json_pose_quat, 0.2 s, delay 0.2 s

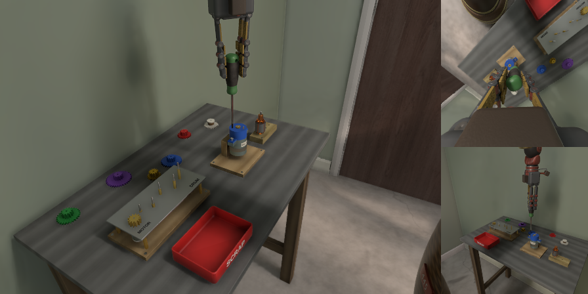R 634 -295 293, 0 -1 -100, 81 59 -1, 32. Camera 440 419 550, 26 -80 -55, -96 -29 -3
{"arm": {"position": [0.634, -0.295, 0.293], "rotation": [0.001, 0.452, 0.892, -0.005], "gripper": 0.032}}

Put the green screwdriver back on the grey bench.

{"arm": {"position": [0.637, -0.327, 0.312], "rotation": [0.014, 0.710, 0.703, -0.047], "gripper": 0.000}}
